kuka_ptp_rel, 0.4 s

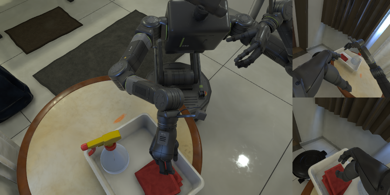R joints 114 26 -58 69 -134 84 -114, 795 -186 863, 23 25 -94, 88 -46 10, 29, tips 15 25 124, 23 69 126, 6 69 125, -10 40 66, -22 39 59. L joints 108 38 -22 132 -96 91 -75, 434 62 1019, 2 -85 -53, -100 1 -5, 96, tips 15 12 123, 21 -106 124, 4 -106 125, -13 -107 122, -28 -104 102. Torso joints 48. Camera 1023 -284 1581, -57 3 -82, 4 100 0

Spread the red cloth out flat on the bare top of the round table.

R: PTP_REL {A1 -5.87, A2 -4.54, A3 -3.51, A4 -7.57, A5 -5.05, A6 -8.97, A7 -1.14}
R: GRIP(29.5)
L: PTP_REL {A1 0.15, A2 -0.02, A3 0.01, A4 -0.01, A5 0.06, A6 0.06, A7 0.06}
